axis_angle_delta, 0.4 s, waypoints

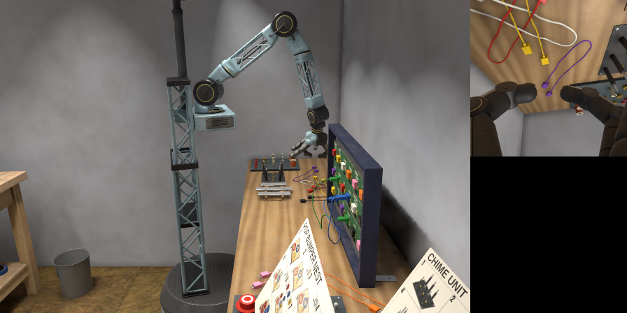R 609 -92 161, 12 41 -90, -90 44 8, 30, tips 0 -28 158, 30 122 159, 0 26 160, -30 124 158. Base. Camera -142 -1966 753, 16 95 -28, 98 -18 -5

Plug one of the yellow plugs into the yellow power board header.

position: 2.6 4.1 -5.8; rotation: 0.00 -0.07 1.00 11.0; gripper: 3.0; thumb: 0.0 0.0 0.0; index: 0.0 0.4 -0.4; middle: 0.0 0.1 0.0; ring: 0.0 0.2 -0.2
base: 0.0 0.0 0.0
